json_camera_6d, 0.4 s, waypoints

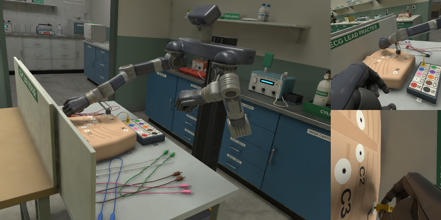R -487 33 1236, -80 51 31, -27 15 -95, 0, tips 13 37 123, 16 59 125, 6 46 62, -10 43 56, -22 42 51. L 75 -4 1053, -22 61 76, 95 32 2, 11, tips 15 -28 124, 15 -65 125, 6 -44 74, -10 -40 66, -21 -39 60. Base. Camera 590, 10 -94 -33
{"right": {"position": [-0.487, 0.033, 1.236], "rotation": [0.530, 0.848, -0.021, -0.273, 0.146, -0.951], "gripper": 0.000, "thumb": [0.013, 0.037, 0.123], "index": [0.016, 0.059, 0.125], "middle": [0.006, 0.046, 0.062], "ring": [-0.010, 0.043, 0.056], "little": [-0.022, 0.042, 0.051]}, "left": {"position": [0.075, -0.004, 1.053], "rotation": [0.226, -0.723, 0.653, 0.949, 0.315, 0.021], "gripper": 0.011, "thumb": [0.015, -0.028, 0.124], "index": [0.015, -0.065, 0.125], "middle": [0.006, -0.044, 0.074], "ring": [-0.010, -0.040, 0.066], "little": [-0.021, -0.039, 0.060]}, "base": [0.000, 0.000, 0.000]}

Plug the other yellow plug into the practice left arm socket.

{"right": {"position": [-0.489, 0.051, 1.246], "rotation": [0.526, 0.849, -0.059, -0.271, 0.102, -0.957], "gripper": 0.000, "thumb": [0.017, 0.062, 0.112], "index": [0.021, 0.032, 0.113], "middle": [0.006, 0.045, 0.062], "ring": [-0.010, 0.043, 0.055], "little": [-0.021, 0.040, 0.052]}, "left": {"position": [0.073, -0.004, 1.053], "rotation": [0.225, -0.723, 0.653, 0.949, 0.314, 0.020], "gripper": 0.011, "thumb": [0.015, -0.027, 0.124], "index": [0.015, -0.065, 0.125], "middle": [0.006, -0.043, 0.075], "ring": [-0.010, -0.041, 0.066], "little": [-0.021, -0.039, 0.060]}, "base": [0.000, 0.000, 0.000]}
